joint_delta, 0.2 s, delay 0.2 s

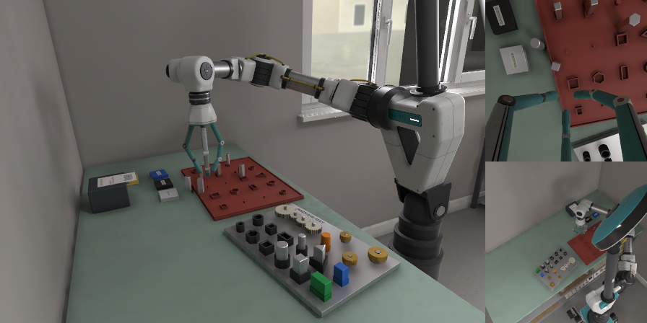R joints 124 41 -106 77 -73 94 73, 642 -202 945, 0 1 -100, -79 62 1, 31, tips 0 -22 200, 19 11 200, -19 11 199. Torso joints 206. Base. Camera 806 703 1301, -28 -90 -34, -95 31 -5

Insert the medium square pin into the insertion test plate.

R497542489468481506422501t500500500i500501500m500500500 T501 B500500500
